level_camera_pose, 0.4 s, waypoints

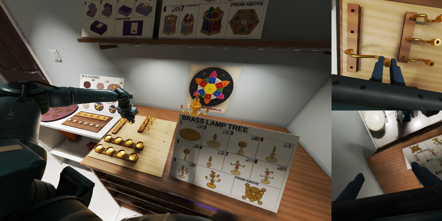R 498 139 32, 0 100 -1, -91 0 42, 110. L -219 461 543, 2 98 22, 93 6 -35, 15. Base. Head 25 35. Camera 555, 0 57 82, 100 0 0
R625535258500600499409500542110 L445615386502598522593506465015 B500500500 E500500

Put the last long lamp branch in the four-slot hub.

L465605379505599509551505414000 E499500
